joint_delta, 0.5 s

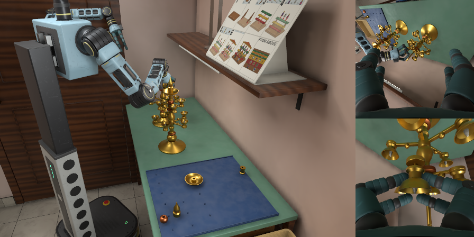R joints 21 24 -32 102 33 -67 -91, 552 -90 266, 51 38 -77, -60 80 0, 14, tips 19 -15 110, 19 16 109, -19 10 107, -19 -11 107. L joints 116 67 -111 103 132 -72 -95, 460 201 485, -2 -59 -81, 56 66 -50, 112, tips 19 66 131, 19 -66 131, -19 -66 131, -19 66 131. Torso joints 915. Base. Camera -424 -1176 782, 63 63 -45, 71 -71 -1

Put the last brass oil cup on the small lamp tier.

R495499496488497515496486t500502499i500496497m500500500r500500500 B500500500
